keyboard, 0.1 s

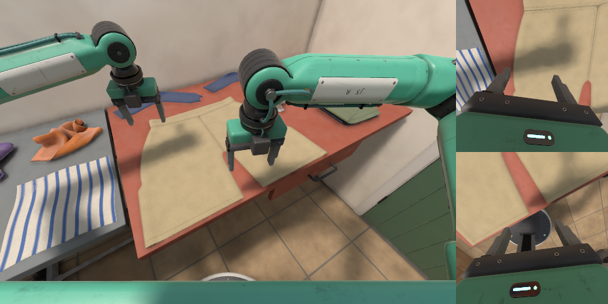R 56 346 275, 1 100 0, 99 -1 17, 88. L -244 345 440, -3 100 8, 99 1 17, 83. Base. Head 0 48. Camera 1311, 0 75 67, 100 0 0

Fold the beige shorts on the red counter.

R> a17 f2 s7 q1 x5 L> a4 f6 w9 q1 x5
